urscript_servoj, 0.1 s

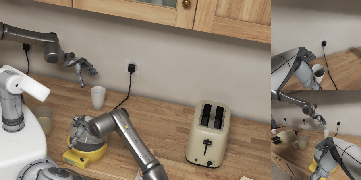R joints 63 27 -49 125 -108 67 -120, 315 139 1092, -46 35 -82, 61 80 1, 104, tips 9 -10 133, 25 112 135, 7 113 135, -11 112 132. L joints 56 115 -70 113 -99 25 -99, 542 485 1105, 38 -44 -82, -76 -65 -1, 104, tips 9 10 133, 25 -112 135, 7 -112 135, -11 -113 131. Torso joints 752. Camera -180 -1034 2172, 46 70 -55, 86 -50 8
servoj([1.1056, 0.4716, -0.8612, 2.1809, -1.8929, 1.1764, -2.0960]) # right
rq_move(0) # right
set_thumb([0.009, -0.010, 0.133]) # right
set_index([0.025, 0.112, 0.135]) # right
set_middle([0.007, 0.113, 0.135]) # right
set_ring([-0.011, 0.112, 0.132]) # right
servoj([0.9695, 2.0142, -1.2135, 1.9656, -1.7242, 0.4336, -1.7253]) # left
rq_move(0) # left
set_thumb([0.009, 0.010, 0.133]) # left
set_index([0.025, -0.112, 0.135]) # left
set_middle([0.007, -0.112, 0.135]) # left
set_ring([-0.011, -0.113, 0.131]) # left
set_torso([0.752])

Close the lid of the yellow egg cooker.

servoj([1.0777, 0.4789, -0.8817, 2.1966, -1.9111, 1.1658, -2.1033]) # right
set_ring([-0.011, 0.113, 0.131]) # right
set_ring([-0.011, -0.114, 0.131]) # left
